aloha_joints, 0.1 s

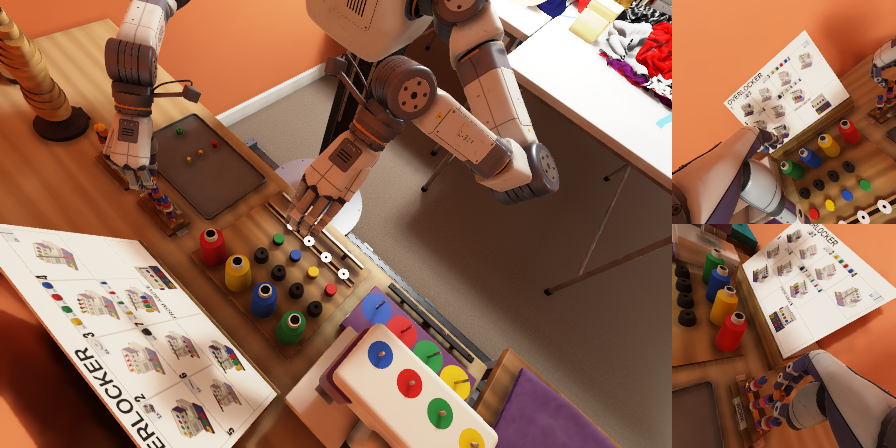R joints 55 23 -62 82 51 -60 11, 631 -35 903, 0 0 -100, 77 64 0, 12, tips 15 33 125, 24 59 126, 6 59 125, -10 41 59, -21 41 54. L joints 43 62 -30 126 55 -90 45, 500 290 1073, 0 0 -100, -100 0 0, 96, tips 15 12 123, 21 -106 124, 4 -106 125, -13 -107 122, -28 -104 102. Torso joints 745. Base. Camera 790 448 1550, -50 -19 -85, -65 73 22
[0.756, 1.075, -0.516, 2.196, 0.952, -1.576, 0.783, 1.00, 0.015, 0.012, 0.123, 0.021, -0.106, 0.124, 0.004, -0.106, 0.125, -0.013, -0.107, 0.122, -0.028, -0.104, 0.102, 0.967, 0.408, -1.084, 1.435, 0.884, -1.047, 0.189, 0.12, 0.015, 0.033, 0.125, 0.024, 0.059, 0.126, 0.006, 0.059, 0.125, -0.010, 0.041, 0.059, -0.021, 0.041, 0.054, 0.745, 0.000, 0.000, 0.000]

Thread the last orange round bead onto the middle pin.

[0.756, 1.075, -0.516, 2.196, 0.952, -1.576, 0.783, 1.00, 0.015, 0.012, 0.123, 0.021, -0.106, 0.124, 0.004, -0.106, 0.125, -0.013, -0.107, 0.122, -0.028, -0.104, 0.102, 0.968, 0.408, -1.084, 1.435, 0.884, -1.048, 0.189, 0.00, 0.015, 0.035, 0.124, 0.024, 0.058, 0.125, 0.006, 0.058, 0.125, -0.010, 0.042, 0.058, -0.021, 0.041, 0.053, 0.745, 0.000, 0.000, 0.000]
